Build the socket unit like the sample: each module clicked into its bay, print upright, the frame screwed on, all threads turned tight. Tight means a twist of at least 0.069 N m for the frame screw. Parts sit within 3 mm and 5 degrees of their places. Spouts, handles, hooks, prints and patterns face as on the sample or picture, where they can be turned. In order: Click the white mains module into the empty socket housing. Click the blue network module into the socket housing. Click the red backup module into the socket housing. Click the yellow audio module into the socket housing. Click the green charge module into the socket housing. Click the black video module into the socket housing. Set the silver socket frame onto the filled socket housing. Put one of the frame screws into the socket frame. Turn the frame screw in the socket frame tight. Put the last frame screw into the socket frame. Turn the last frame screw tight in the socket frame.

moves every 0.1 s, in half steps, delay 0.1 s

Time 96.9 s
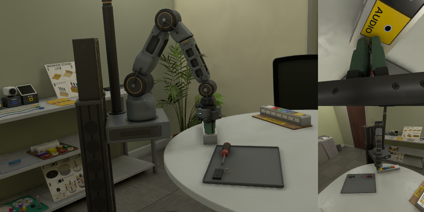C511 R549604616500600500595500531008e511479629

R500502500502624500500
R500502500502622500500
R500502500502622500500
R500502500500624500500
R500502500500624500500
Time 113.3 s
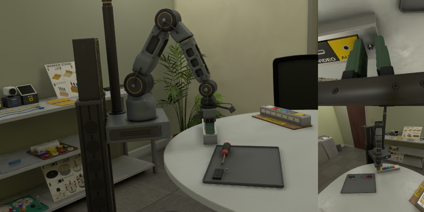C511 R549603616500600500488500401016e511478629

hold
R498500500500474500500
R499500502500426500500
R500500500500392500500
R502500500500380500500
R500500500500378500500
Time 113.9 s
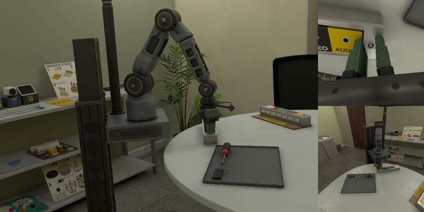C511 R549603616500600500544500410016e511478629

R500500500498378500500
R500500500498380500500
R500500500500380500500
R500500500500378500500
R500500500500378500500
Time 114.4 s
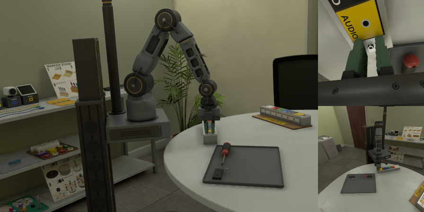C511 R549604616500600500600500500016e511478629

R500500500498378500500
R500500500498378500500
R500500500500378500500
R500500500500378500500
R500500500498378500500
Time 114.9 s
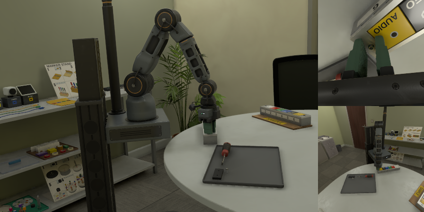C511 R549604616500600500543500590016e511478629

R500500500498378500500
R500500500498380500500
R500500500498380500500
R500500500498378500500
R500500500500378502500
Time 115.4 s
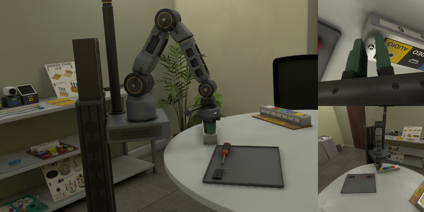C511 R549604616500600500438500578016e511478629

R500500500500378502500
R500500500498378500500
R500500500498378499500
R500500500500380500500
R500500500500380500500
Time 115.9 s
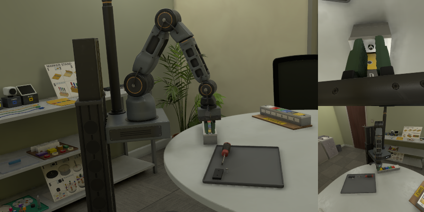C511 R549604616500600500403500477016e511478629

R500500500498378500500
R500498500498404500500
R500498500500452500500
hold
hold
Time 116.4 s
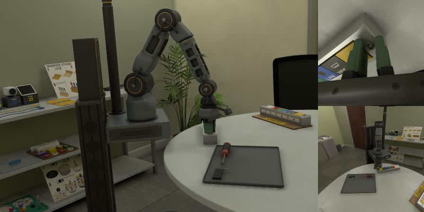C511 R549603616500600500446500416016e511478629

hold
hold
hold
R500502500
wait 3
R500500500500500500484
hold
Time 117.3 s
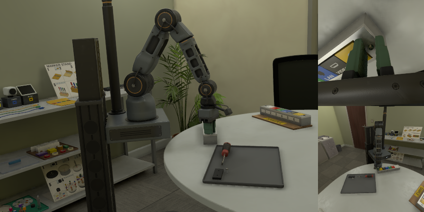C511 R549604616500600500446500416016e511479629

hold
hold
hold
hold
R500500500500526500500
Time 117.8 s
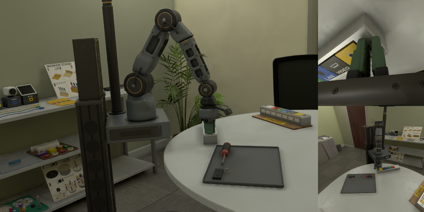C511 R549604616500600500446500416007e511479629

R500500500500574500500
R500500500502610500500
R500500500502620500500
R500500500502622500500
R500500500502622500500
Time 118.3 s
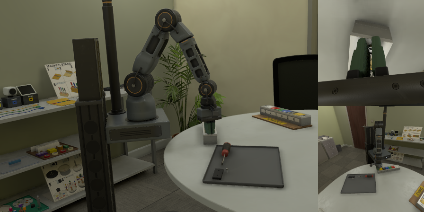C511 R549604616500600500400500492007e511479629

R500500500502604500500
R500500500500572500500
R500500500500548500500
R500500500500540500500
R500500500500540500500
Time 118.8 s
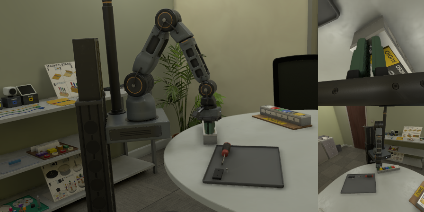C511 R549604616500600500414500552007e511479629

R500500500500540500500
R500500500502558500500
R500500500502590500500
R500500500502612500500
R500500500502620500500
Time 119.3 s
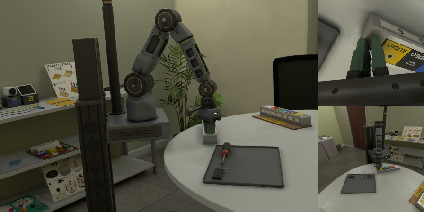C511 R549604616500600500460500591007e511479629

R500500500502604500500
R500500500500572500500
R500500500500548500500
R500500500500540500500
R500500500500540500500
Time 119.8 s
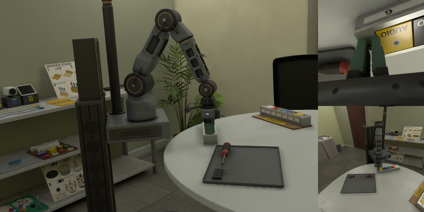C511 R549604616500600500531500595007e511479629

R500500500502540500500
R500500500502558500500
R500500500502590500500
R500500500500594500500
R500500498500570500500
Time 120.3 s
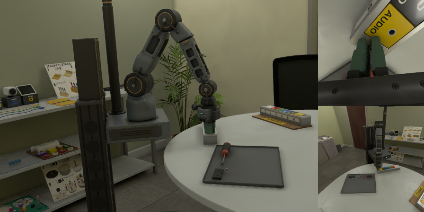C511 R549604616500600500579500561007e511479629

R500500498500548500500
R500500498500542500500
R500500500500540500500
R500500500500540500500
R500500500500558498500
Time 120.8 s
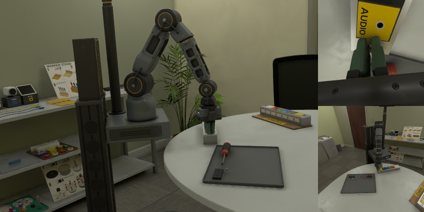C511 R549604616499600500599501517007e511479629

R500500498501590498500
R500500498502612500500
R500500498502620500500
R500500498500620500500
R500500498500622500500
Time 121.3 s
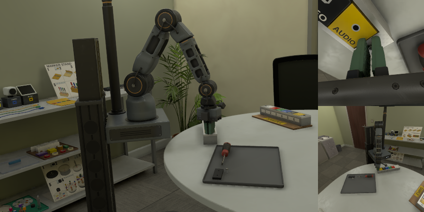C511 R549604616500600500569500428007e511479629

R500500500500622500500
R500500500500622500500
R500500500502594500500
R500500500500546500500
R500500498500514500500
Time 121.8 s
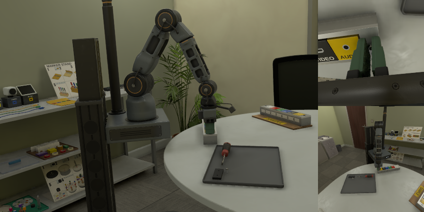C511 R549604616500600500489500401007e511479629

hold
hold
R500500500
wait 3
R500500500500500500510
R500500500500500500509
hold
hold
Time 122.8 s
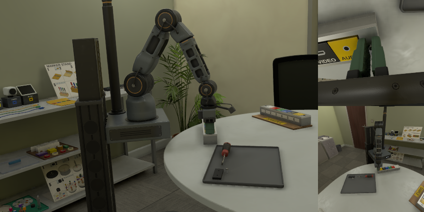C511 R549604616500600500487500401007e511479629

hold
hold
R500500500500480500500
R500500500500434500500
R500498500500396500500
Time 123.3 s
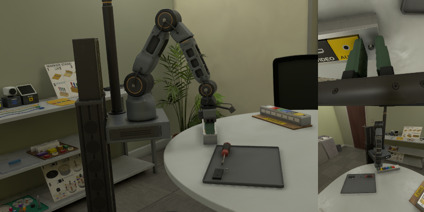C511 R549604616500600500499500400016e511479629

R500498498500382500500
R500500498498380500500
R500500500498378500500
R500500502500378500500
R500500500500378500500
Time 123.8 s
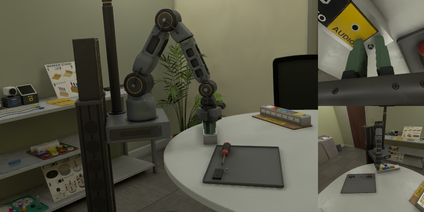C511 R549604616500600500593500463016e511479629

R500500500500378500500
R500500500498378500500
R500500500498378500500
R500500500498378500500
R500500500500380500500
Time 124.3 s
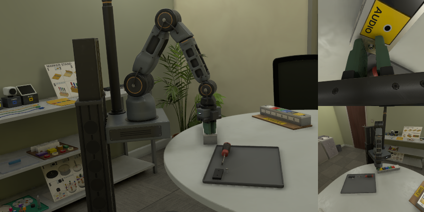C511 R549604616500600500573500568016e511479629

R500500500500380500500
R500500500498378500500
R500500500498378500500
R500500500498378500500
R500500500498378500500
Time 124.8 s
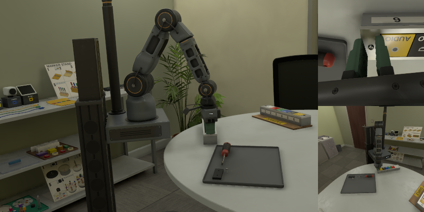C511 R549604616500600500482500598016e511479629

R500500500498378500500
R500500500500378502500
R500500500500378502500
R500500500498380500500
R500500500498380499500
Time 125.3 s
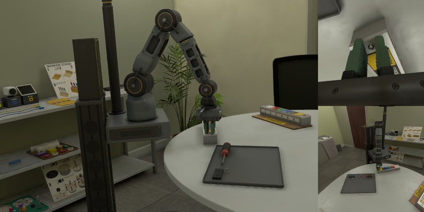C511 R549604616500600500401500516016e511479629

R500500500500378500500
R500500500500378500500
R500500500498378500500
R500500500498398500500
R500500500500444500500
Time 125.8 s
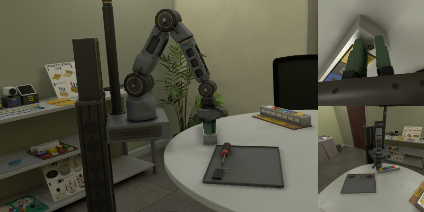C511 R549604616500600500439500421016e511479629

R500500500500482500500
hold
hold
R500498500500500500484
hold
R500498500
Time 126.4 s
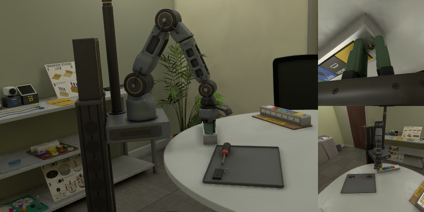C511 R549604616500600500446500416016e511478629

hold
hold
hold
hold
hold
R500500500500520500500
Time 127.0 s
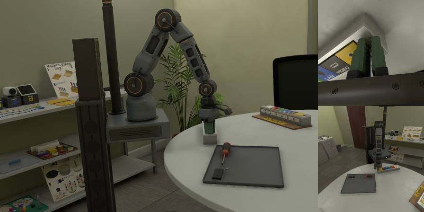C511 R549604616500600500446500416007e511478629

R500500500502564500500
R500500500502602500500
R500500498500620500500
R500500498500622500500
R500500498500622500500
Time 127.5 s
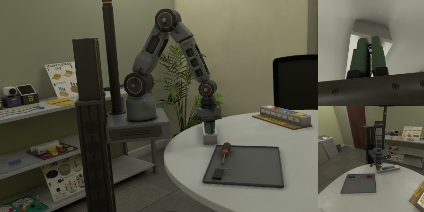C511 R549604616500600500401500487007e511478629

R500500500502622500500
R500498500502622500500
R500498500500620500500
R500500498500620500500
R500500498502622500500
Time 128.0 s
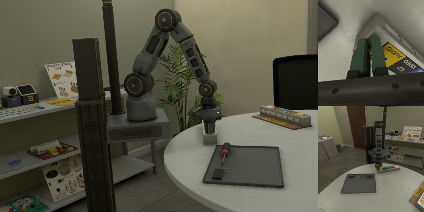C511 R549604616500600500445500583007e511479629

R500500498502622500500
R500500500500468500500
hold
hold
R502510500500464502500
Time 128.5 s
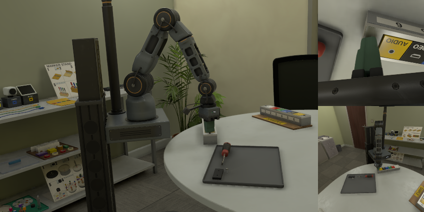C511 R548603616500600500467500594000e511478629

hold
R500502500500486500516
hold
hold
hold
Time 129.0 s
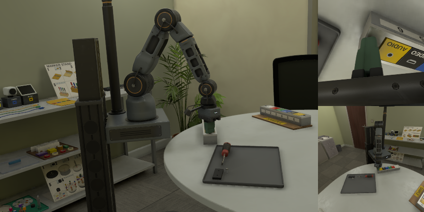C511 R549603616500600500453500588000e511478629

hold
hold
hold
R500500500
hold
R500504500
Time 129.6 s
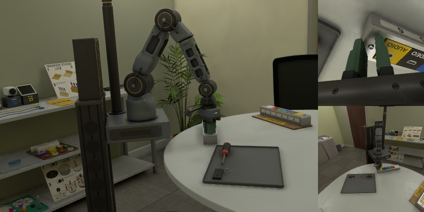C511 R549604616500600500453500588016e511479629

R500508500
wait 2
R502502500500500500484
R500500500
hold
R500500500500504500500
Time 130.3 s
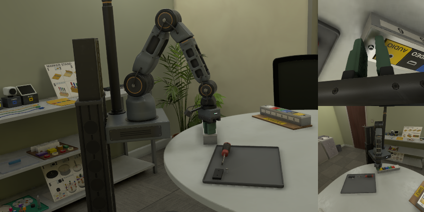C511 R548604616500600500453500588013e511479629

R500500500500522500500
R500500500500540500500
R500500500500532500500
hold
R500500500500498500500
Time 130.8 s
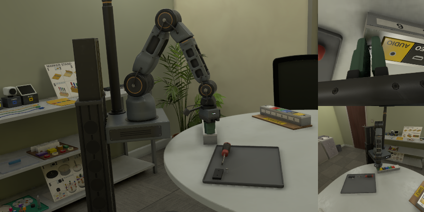C511 R549604616500600500471500596007e511479629

hold
hold
hold
hold
R500500500500524500500
R500500500500542500500
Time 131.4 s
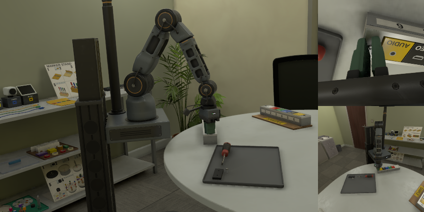C511 R549604616500600500471500596007e511479629

R500500500500534500500
hold
hold
hold
R500500500500502500514
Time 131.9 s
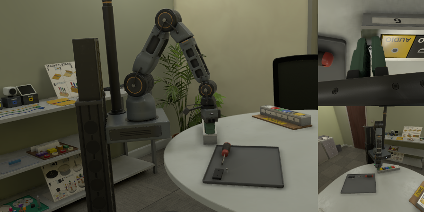C511 R549604616500600500490500599007e511479629

hold
hold
hold
hold
hold
R500492500
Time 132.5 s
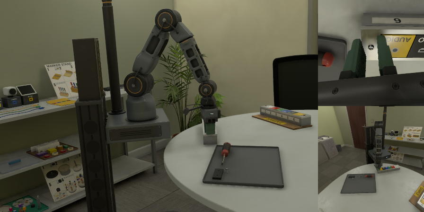C511 R548604616500600500490500600021e511479629

R500478500
R499468482500496500500
R500468451500490500500
R503476421500478500500
R503486404500460500500
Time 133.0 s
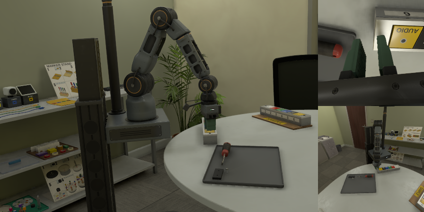C511 R549597606500600500482500598021e506476627

R503494396498444500500
R502498394498438500500
R502500394498436500500
R502500394498436500500
R502500394498436500500
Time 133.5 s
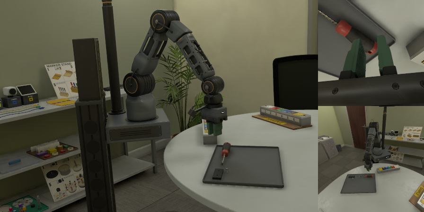C511 R550596582500600500438500578021e507480617

R502500394498436500500
R502500394498436500500
R502500394498436500500
R502502394498436500500
R502506394498438500500
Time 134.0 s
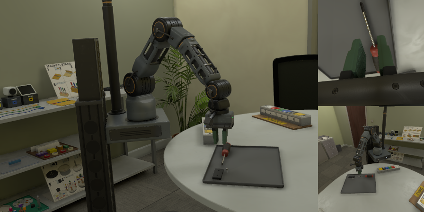C511 R551596551500600500403500525021e509491600

R502516402498446500500
R503528415498458500500
R503536437500472500500
R502536468
R499528490
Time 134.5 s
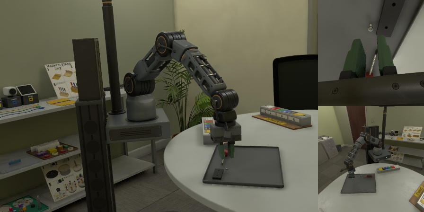C511 R551604531500600501400500492021e511505588

R500514500498500500500
hold
hold
hold
R500508500
